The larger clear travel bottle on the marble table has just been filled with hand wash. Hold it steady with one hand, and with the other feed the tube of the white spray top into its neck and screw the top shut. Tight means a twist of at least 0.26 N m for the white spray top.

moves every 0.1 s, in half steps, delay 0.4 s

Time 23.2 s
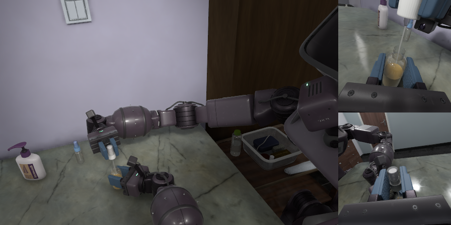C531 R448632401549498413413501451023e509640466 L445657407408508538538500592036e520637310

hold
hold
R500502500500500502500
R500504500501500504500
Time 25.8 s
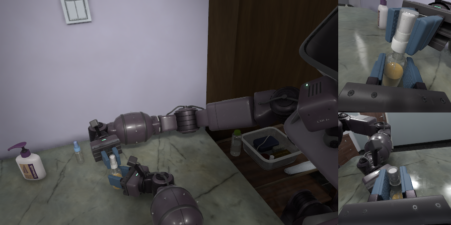C531 R448641401549502413413499451023e510643465 L445657407408508538538500592036e520637310

R500500500
hold
hold
hold
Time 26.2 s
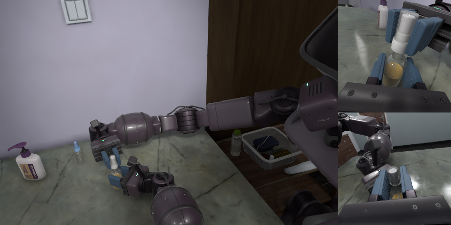C531 R448641401548501412412498452023e510643465 L445657406408508538538500592036e520637310

hold
hold
hold
R500498500500498498500
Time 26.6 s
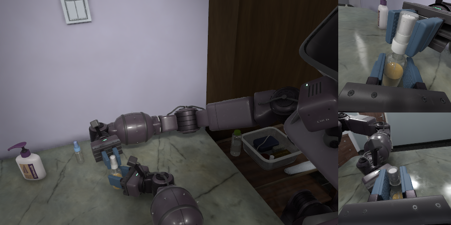C531 R449641401548502412412499452023e510643465 L445657407408508538538500592036e520637310

hold
hold
L500500500
hold
hold
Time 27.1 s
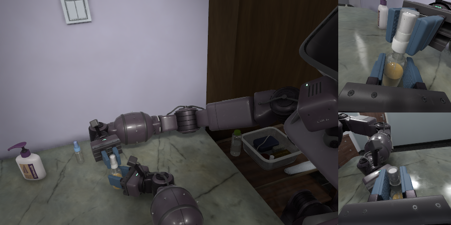C531 R449641401549502413413500451023e510643465 L445657407408508538538500592036e520637310

R500504500
R498508500498502500500
R498510500
R500510500
R500508500
hold
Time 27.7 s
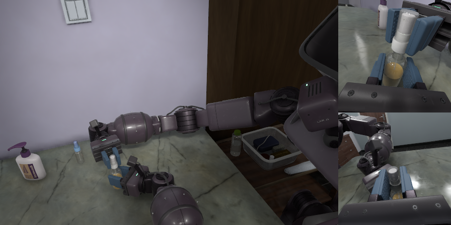C531 R448641401549502413413500451023e510643465 L445657407408508538538500592036e520636310

R500502500
R500502500502500502500
hold
hold
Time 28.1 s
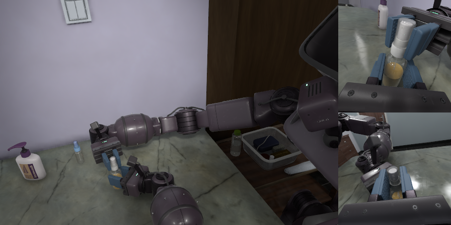C531 R448643401548501412412500452023e511644464 L445657406408508538538500592036e520636310

R500500500500500500523 L500500500500500500495
hold
hold
hold
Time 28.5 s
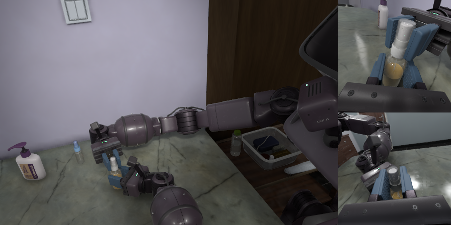C531 R448643401548501412412499452023e511644464 L445657406408508538538500592036e520637310

hold
hold
hold
hold
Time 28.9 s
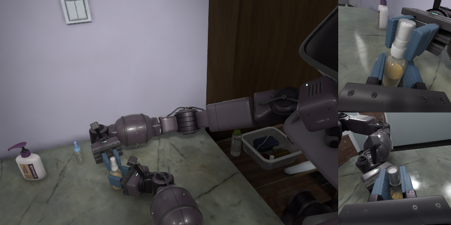C531 R448643401548501412412500452026e511644464 L445657407408508538538500592035e520637310

hold
R500500498507500505500
R500502498515500509500
R503500496528500515500
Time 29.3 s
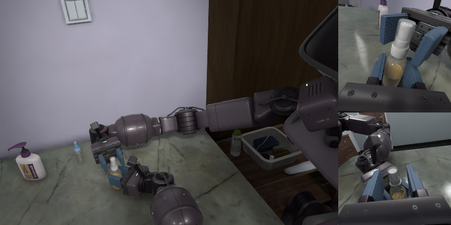C531 R448643401548501412412499452046e511644464 L445657407408508538538500592035e520637310

R503504496541500522500
R503504496552498528500
R501506496557494533500
R500506498557488535500
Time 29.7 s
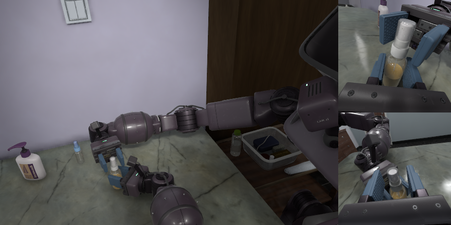C531 R449643401548510413412499452046e510643465 L445657406408508538538500592035e520636310

R500508502552482536500e485442495
R499508504548472535500
R501506506544464535500
R500506502537456533500
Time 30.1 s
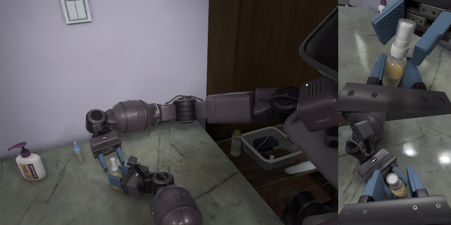C531 R449644400543552427414499449046e509633469 L445657406408508538538500592035e520637310

R499504504531448532500
R499504504522440533500
R497502504515432531500e494466489
R497502504509422530500e495462495
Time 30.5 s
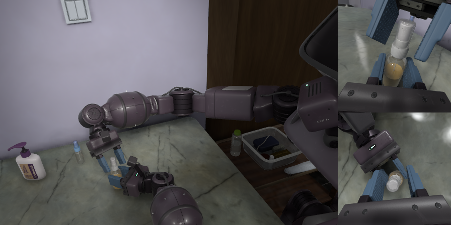C531 R449646401538583460428499430046e505622466 L445657407408508538538500592035e520637310

R498500502505414527500
R500502502502406525500
R498500502498402522500e504490511
R498500502495400517500
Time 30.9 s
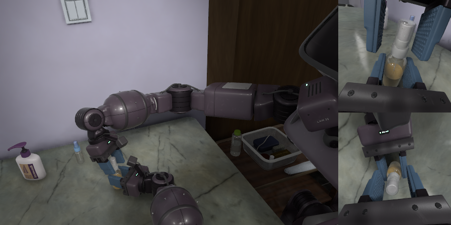C531 R448646402526596492477498403046e503614461 L445657406408508538538500592035e520636310

R498500502491400515500
R498502500490398510500e507498518
R498502500490398508500
R498500498493398505500
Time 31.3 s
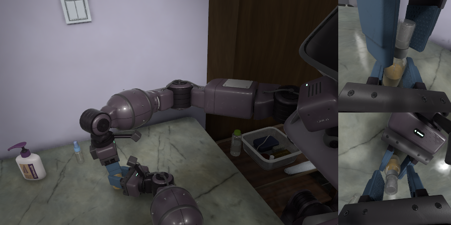C531 R448646403510599505547500412046e504612463 L445657406408508538538500592035e520636310

R500502500495396503500e502498509
R500502500496394501500
R500500500498394500500
R500502500500398498500e500496500
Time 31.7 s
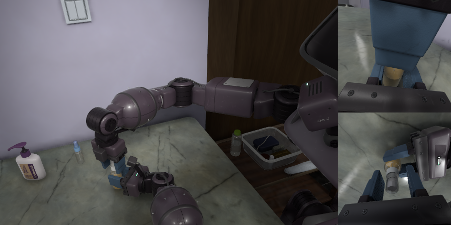C531 R448647403502600503592500460046e505612466 L445657406408508538538500592035e521636310

R500502500500406500500
R500502500498424500500
R500502500498444500500
R500500500500470500500
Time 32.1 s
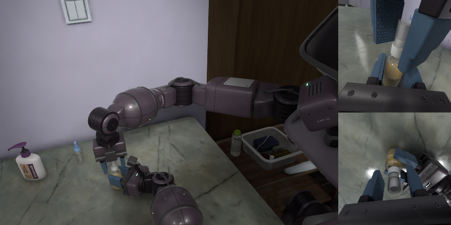C531 R448647403500600502589499545046e505612467 L445657407408508538538500592035e520636310

R500500500500490500500
R500500500
hold
hold
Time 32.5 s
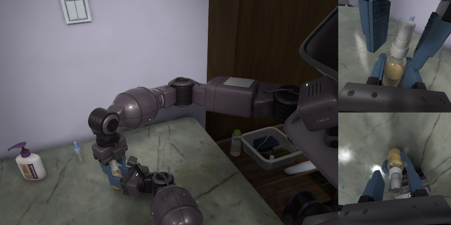C531 R448647403500600501563499578046e505612467 L445657406408508538538500592035e520636310

hold
hold
R500498500
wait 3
R499502504502500502488
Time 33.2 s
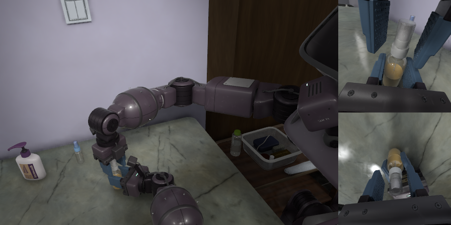C531 R448647403500600501562499579046e505612467 L445657406408508538538500592035e520636310

R499502506502500502472
R499500504500500502500
hold
R500500500
R500500500500506500492
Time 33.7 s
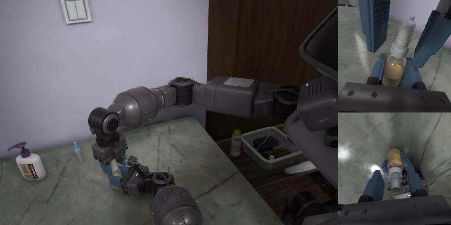C531 R447647403499600502562499579046e505612467 L445657406408508538538500592035e520636310

R500500500500544500500
R500500500500586500500e500496500
R500502500500604502500
R500502500500608502500
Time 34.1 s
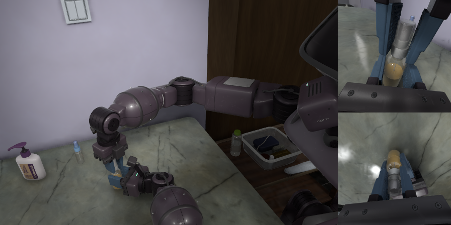C531 R447647404499600502562500579023e506612468 L445657406408508538538500592035e520636310

R500502500500608502500
R500502500500608502500e500500500
R500502500498608502500
R502502500498608502500
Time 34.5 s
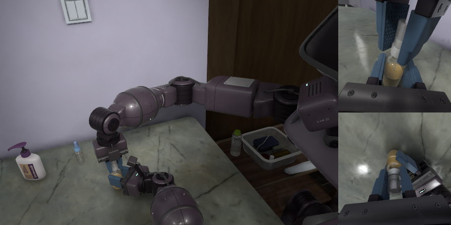C531 R447647404499600502596501528023e506612468 L445657407408507538539500592035e520637310

R502502500500608502500e500500502
R502502500500608500500
R502502500500608500500
R502502500500608502500
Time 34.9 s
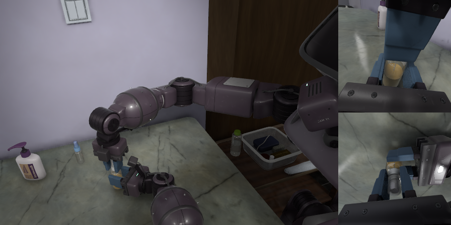C531 R447647404499600501586502450023e506613468 L446657407408507538538500592035e521637310

R502502498500608502500e500500500
R502502498500608500500
R502502498500608500500
R502502500500608502500
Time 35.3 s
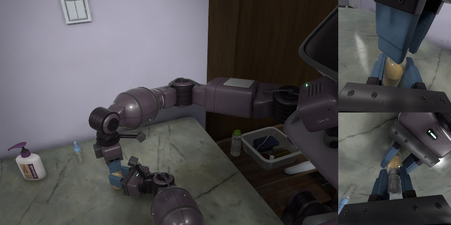C531 R447647404499600501533502406023e505613468 L446657406408506538538500592035e520637309

R502502498500606502500e500500500
R502502498500606500500
R502502498500608500500
R502502498500608500500
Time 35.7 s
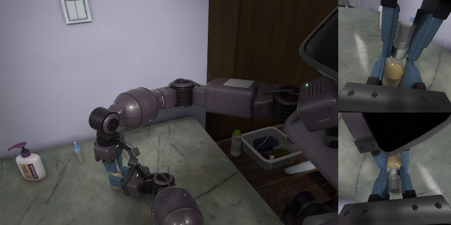C531 R447648404499600501454501411023e505614468 L446657406408507538538499592035e521637309

R500502498500608500500e498502498
R500502498502600500500
R500502498502564500500
hold
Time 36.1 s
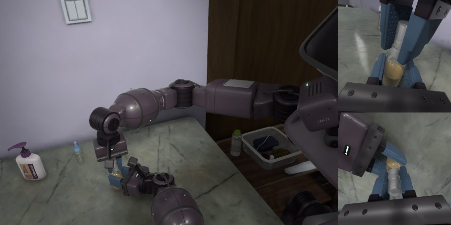C531 R447648404499600501402499481023e506616468 L446657406408507538538499592035e521637309

hold
hold
R500500498500500500510
R500500498500500500508
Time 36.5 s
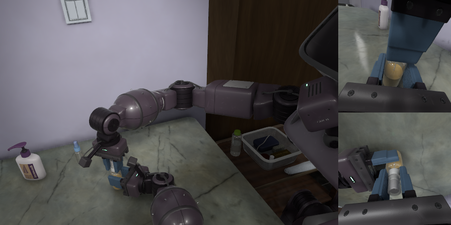C531 R447648404499600501407498537023e505616467 L445657406408508538538499593035e520637309

hold
hold
hold
hold
R500500502500474500500
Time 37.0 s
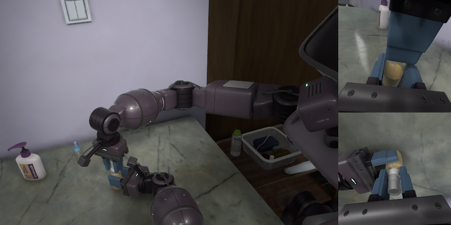C531 R447648403499600501408498539032e505616467 L445657406408508538538500592035e520637310

R500500502502432500500
R500502500502404500500e502494502
R500502498500396498500
R500498500500394498500
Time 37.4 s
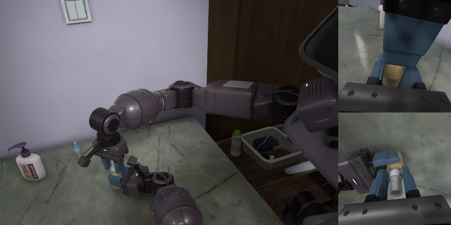C531 R447648403499600501407498537031e505616467 L445657406408508538538500592035e520637310

R500500500500394498500e502496502
R500502500500394500500
R500500500502394500500
R500500500502394498500e500492500
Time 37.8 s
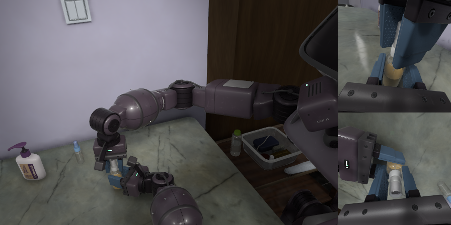C531 R447648403499600502405499468031e505615467 L445657407408508538538500592035e520637310

R500500500500394498500
R500498500500394500500
R500500500500392500500
R500500500502392498500e500492500
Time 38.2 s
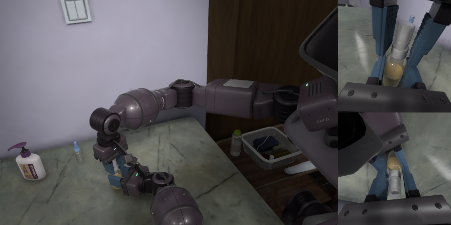C531 R447648404498600502448501415031e506615468 L445657406408508538538500592035e520637310

R500500500502394498500
R500498500500394500500
R500502500500394498500
R500502500502394498500e500494500
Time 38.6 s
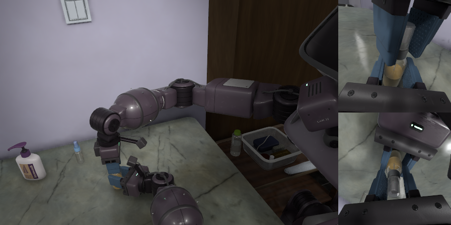C531 R447648403498600501524502403031e506614468 L445657406408508538538500592035e520637310

R500500500502394500500
R500498500500394500500
R500500500500394498500e500496500
R500500498500394498500
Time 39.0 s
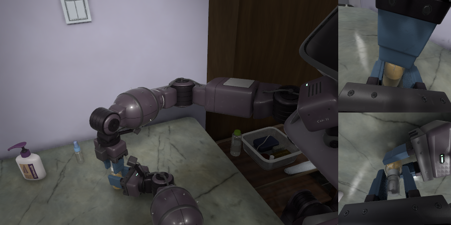C531 R447648404499600502591502458031e505613468 L445657406408508538538500592035e520637310

R500500500500394500500
R500500500500392500500e502496502
R500500500502392500500
R500498500502394500500
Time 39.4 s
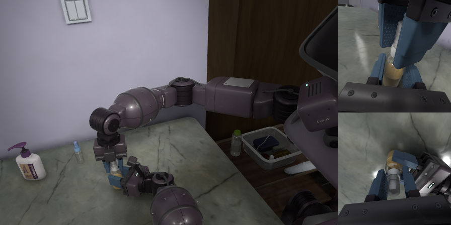C531 R447648404499600502596501526031e506612468 L445657407408508538538500592035e520637310

R500502500500394498500
R500502500500418498500e500494500
R500500500500460500500
hold
